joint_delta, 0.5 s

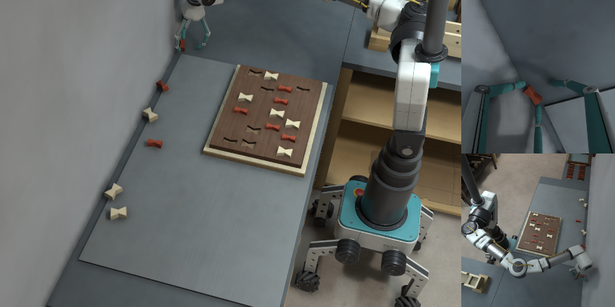R joints 97 26 -88 62 81 -82 -90, 831 -222 819, 18 0 -98, -58 81 -11, 65, tips 0 -38 199, 33 20 200, -34 20 200. Torso joints 226. Base. Camera 257 1370 2259, 15 -61 -78, -96 -27 2

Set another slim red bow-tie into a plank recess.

R499500500500499502500483t500508500i493495500m508496500 B500500500
